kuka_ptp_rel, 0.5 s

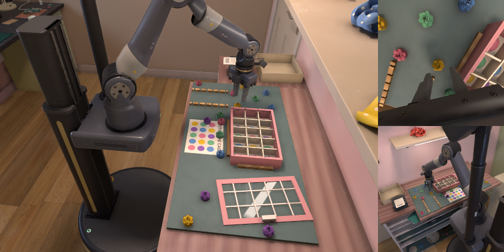R joints -20 40 83 0 57 -22, 507 165 78, 0 0 -100, 67 -74 0, 38. Torso joints 500. Base. Camera 391 -794 734, -8 75 -66, 99 10 0

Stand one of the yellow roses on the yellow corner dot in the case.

PTP_REL {A1 -0.75, A2 1.20, A3 0.54, A4 -0.10, A5 -1.88, A6 -1.18}
